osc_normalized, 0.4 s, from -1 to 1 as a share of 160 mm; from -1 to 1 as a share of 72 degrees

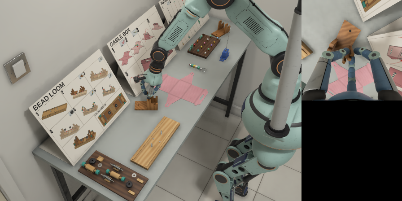R 485 200 56, 17 10 -98, 53 -85 0, 14, tips 0 -15 147, 13 7 147, -13 7 147. Base. Camera -89 1095 1070, 38 -60 -71, -85 -53 0

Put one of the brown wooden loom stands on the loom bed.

[0.000, 0.000, 0.000, 0.000, 0.000, 0.000, 1.00, 0.000, 0.053, -0.033, -0.070, -0.039, -0.045, 0.068, -0.041, -0.045, 0.000, 0.000, 0.000]
